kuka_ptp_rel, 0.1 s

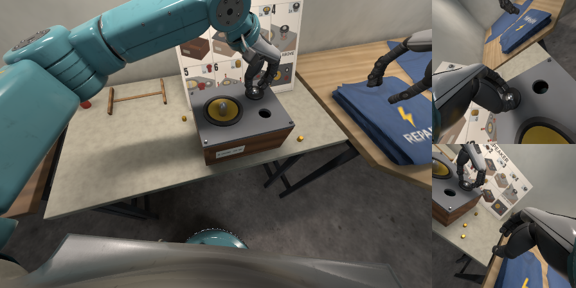R joints 123 81 -83 122 91 -74 24, 484 -321 211, 0 0 -100, 94 34 0, 35, tips 15 22 124, 21 71 125, 4 72 126. L joints 101 11 -75 88 73 -70 21, 555 -78 144, 0 0 -100, -57 82 0, 27, tips 15 -26 124, 21 -68 125, 4 -68 125. Torso joints 169. Base. Camera 199 5 424, 51 4 -86, 8 -100 0

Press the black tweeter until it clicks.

R: GRIP(34.8)
L: PTP_REL {A1 -0.27, A2 0.00, A3 -0.14, A4 0.03, A5 -0.25, A6 0.19, A7 0.02}
L: GRIP(26.6)
L: SET_index({index_x 0.0, index_y -2.0, index_z -0.1})
